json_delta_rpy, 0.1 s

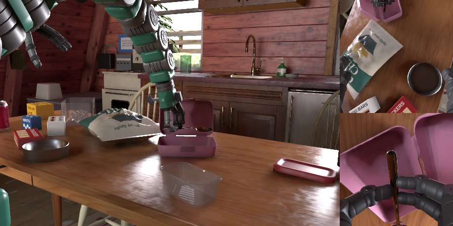R 798 -281 77, 25 -17 -95, 97 6 24, 2, tips 0 -12 129, 12 8 130, -12 7 130. L 582 53 327, 37 -44 -82, -93 -12 -35, 126, tips 0 75 145, 12 -74 147, -12 -74 147. Camera -184 -720 321, 89 42 -17, 43 -90 1

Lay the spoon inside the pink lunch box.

{"right": {"position": {"x": 0.0, "y": -0.2, "z": -6.1}, "grip": 0.00}}
